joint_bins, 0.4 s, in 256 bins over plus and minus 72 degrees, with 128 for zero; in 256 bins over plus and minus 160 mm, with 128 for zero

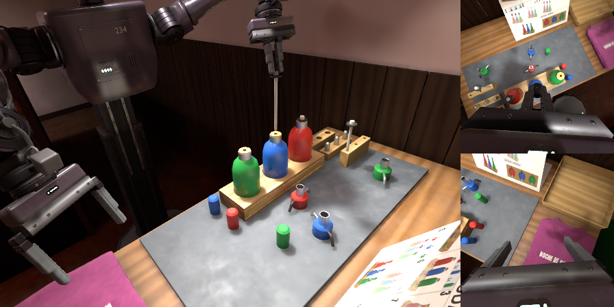R joints 115 49 -123 84 -50 14 -79, 646 -278 255, 39 22 -89, 48 -88 0, 110. L joints 136 57 -118 102 -72 19 -72, 552 264 395, 36 -20 -91, -48 -88 0, 12. Torso joints 783. Base. Camera 1024 -270 585, -68 51 -53, 64 76 -8

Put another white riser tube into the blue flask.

128 128 128 128 128 128 128 255 127 129 128 129 129 126 128 20 128 128 128 128
